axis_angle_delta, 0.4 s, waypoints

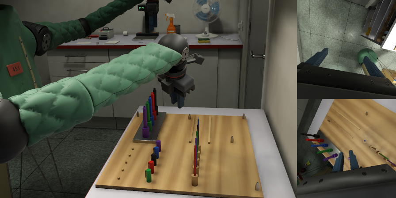R 742 -105 189, 1 45 -89, 77 -57 -28, 18. L 538 692 320, 0 0 -100, 0 -100 0, 110. Base. Camera 842 -1094 555, -18 92 -34, 98 18 -4

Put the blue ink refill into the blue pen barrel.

right position: 5.9 -0.5 0.1; rotation: -0.79 0.19 -0.59 26.3
left position: 0.0 0.0 0.0; rotation: 0.05 -0.99 -0.14 0.1
base: 0.0 0.0 0.0
